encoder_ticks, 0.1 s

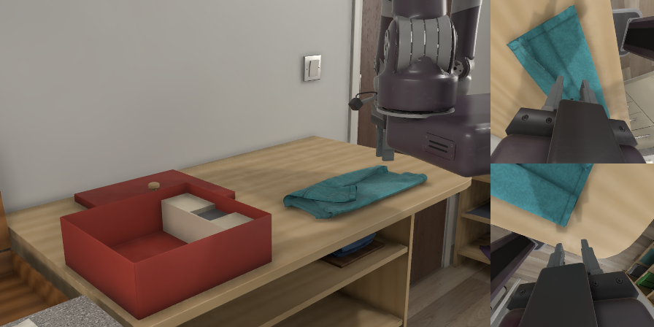R joints -7 40 12 124 -31 -4 -19, 383 -141 81, 10 5 -99, 84 -55 6, 35. L joints -27 23 52 75 0 30 -77, 402 14 91, -2 1 -100, -97 24 2, 34. Torso joints 859. Base. Camera -724 779 456, 91 -32 -28, -33 -94 -2
1967,2508,2186,3463,1699,2004,1830,35,1739,2312,2644,2904,2049,2393,1177,34,859,0,0,2048

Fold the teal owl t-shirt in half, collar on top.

1957,2576,2068,3515,1630,2003,1966,35,1737,2364,2613,2853,2044,2429,1086,34,859,0,0,2048
